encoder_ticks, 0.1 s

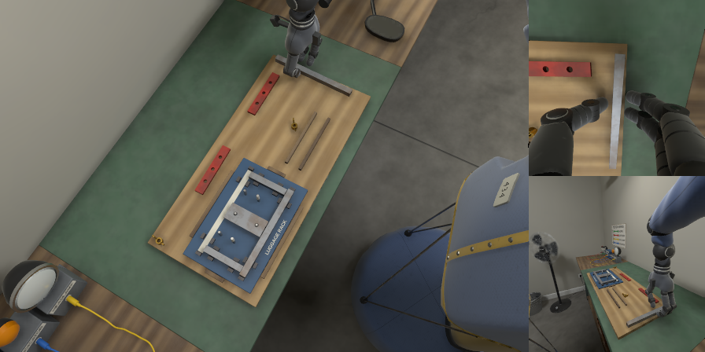R joints 128 52 -132 120 -72 13 -105, 645 -368 46, -1 -4 -100, -23 -97 4, 27, tips 0 -26 176, 15 24 178, -15 24 178. Torso joints 545. Base. Camera 469 322 992, 16 -33 -93, -95 -32 -5
3506,2641,548,3418,1226,2198,855,27,0,-26,176,15,24,178,-15,24,178,545,0,0,2048

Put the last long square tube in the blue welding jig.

3499,2642,548,3421,1231,2188,858,21,0,-22,176,15,20,178,-15,20,178,545,0,0,2048
